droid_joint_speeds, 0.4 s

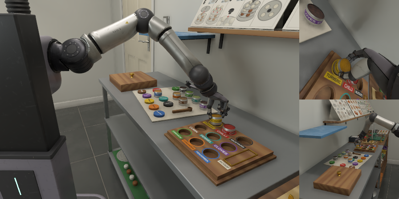R joints 142 51 -85 90 -77 29 84, 78 -697 60, -11 -3 -99, 29 -96 0, 40, tips 13 12 104, 19 65 105, 5 64 105, -9 35 48. Torso joints 708. Base. Camera -619 -427 416, 92 1 -38, 1 -100 0

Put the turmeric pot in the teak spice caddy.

[0.09, 0.15, -0.07, -0.08, 0.05, 0.18, 0.00, 0.69, 0.000, -0.003, 0.000, 0.002, 0.002, 0.000, 0.000, 0.002, 0.000, 0.000, 0.003, -0.003, 0.000, 0.000, 0.000, 0.000]
